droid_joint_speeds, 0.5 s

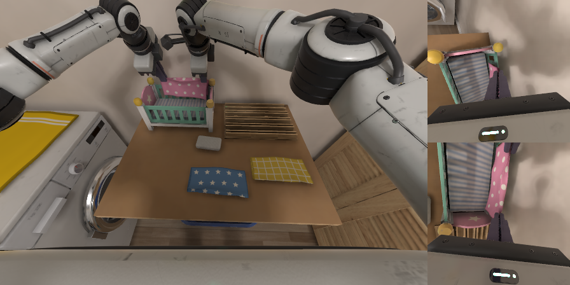R joints 101 -12 -103 35 -96 70 -38, 704 40 172, 53 -2 -85, 85 -2 53, 2. L joints 90 29 -77 68 66 -76 -53, 710 205 172, 53 -2 -85, 85 -2 53, 3. Torso joints 392. Base. Head 0 52. Camera 145 0 466, 62 0 -79, 0 -100 0

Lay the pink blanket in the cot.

[-0.07, 0.01, 0.00, 0.01, 0.03, 0.01, 0.00, 1.00, -0.07, 0.00, -0.01, 0.01, 0.01, -0.02, 0.02, 1.00, 0.000, 0.000, 0.000, 0.000, 0.00, 0.00]
